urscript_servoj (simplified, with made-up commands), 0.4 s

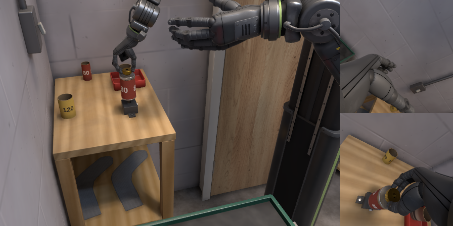R joints 74 79 -110 116 37 -60 99, 414 -396 1021, -11 10 -99, 76 -63 -15, 25, tips 12 21 104, 21 58 105, 5 58 105, -8 34 48, -18 35 43. L joints 17 26 -13 135 48 -57 102, 477 56 1325, 17 -98 2, -95 -16 28, 81, tips 13 10 103, 18 -89 104, 3 -89 105, -11 -90 102, -24 -88 86. Torso joints 934. Base. Camera 811 509 1474, -45 -71 -54, -85 53 0
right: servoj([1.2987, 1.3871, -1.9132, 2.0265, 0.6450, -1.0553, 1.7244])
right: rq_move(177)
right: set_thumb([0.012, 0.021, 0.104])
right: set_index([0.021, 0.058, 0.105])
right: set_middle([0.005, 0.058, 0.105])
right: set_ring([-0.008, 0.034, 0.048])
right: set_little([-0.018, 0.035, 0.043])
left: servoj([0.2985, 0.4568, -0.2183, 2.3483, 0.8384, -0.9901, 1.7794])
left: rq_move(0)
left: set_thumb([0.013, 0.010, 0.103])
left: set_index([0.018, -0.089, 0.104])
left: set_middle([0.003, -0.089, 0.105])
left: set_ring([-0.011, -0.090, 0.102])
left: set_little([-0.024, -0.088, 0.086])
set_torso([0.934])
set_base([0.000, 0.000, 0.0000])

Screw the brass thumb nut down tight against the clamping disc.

right: servoj([1.3556, 1.2897, -1.9538, 1.9991, 0.7465, -1.2970, 2.1207])
right: rq_move(223)
right: set_thumb([0.016, 0.038, 0.099])
right: set_index([0.018, 0.048, 0.103])
right: set_middle([0.005, 0.050, 0.103])
right: set_ring([-0.009, 0.035, 0.047])
left: servoj([0.3002, 0.4569, -0.2178, 2.3491, 0.8391, -0.9919, 1.7806])
set_base([0.000, 0.000, -0.0001])
